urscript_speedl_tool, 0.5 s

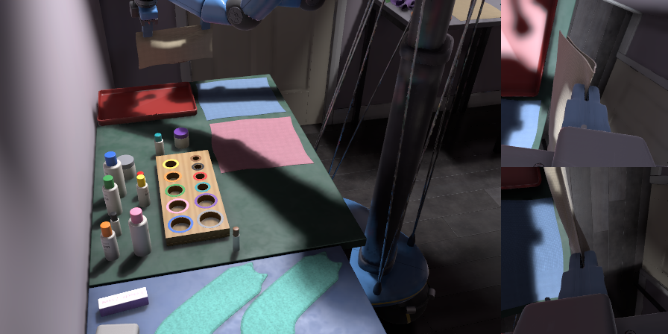R -143 556 1511, -10 95 28, -33 -30 90, 2. L -318 556 1444, -15 91 40, -31 -42 85, 2. Base. Camera 1565, 0 60 80, 100 -1 0

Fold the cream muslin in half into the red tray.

speedl(in_tool([0.145, -0.013, -0.090, -0.24, -0.05, 0.14]), a=5) # right
rq_move(255) # right
speedl(in_tool([0.144, 0.024, -0.077, -0.29, -0.08, 0.12]), a=5) # left
rq_move(253) # left
set_base([0.000, 0.000, 0.000])
